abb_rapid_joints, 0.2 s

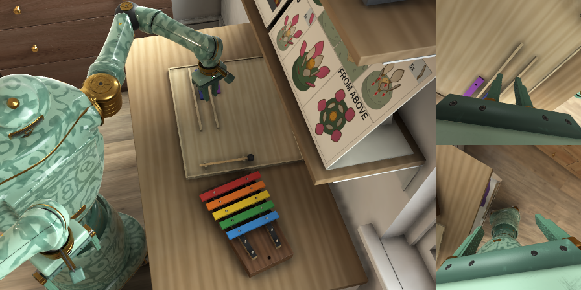R joints 134 38 -87 112 -103 125 -146, 417 -140 290, 0 0 -100, 0 -100 0, 110. L joints 94 125 -82 121 128 -105 13, 239 561 107, 1 0 -100, -27 -96 0, 26. Torso joints 218. Base. Camera 867 -207 1206, -35 46 -82, 79 61 0
T_ROB_R: MoveAbsJ [134.3,37.6,-87.1,111.6,-102.9,125.1,-146.4], vmax, fine, tool0;
T_ROB_R: g_MoveTo 110.0;
T_ROB_L: MoveAbsJ [93.8,125.3,-81.6,121.2,128.1,-104.6,13.3], vmax, fine, tool0;
T_ROB_L: g_MoveTo 26.0;
Set_torso [218.3];
Set_base [0.0,0.0,0.0];

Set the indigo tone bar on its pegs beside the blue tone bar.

T_ROB_R: MoveAbsJ [134.4,37.6,-87.1,111.5,-102.9,125.2,-146.5], vmax, fine, tool0;
T_ROB_L: MoveAbsJ [98.5,131.5,-84.5,116.8,128.6,-108.6,-4.6], vmax, fine, tool0;
Set_base [0.0,0.1,0.0];
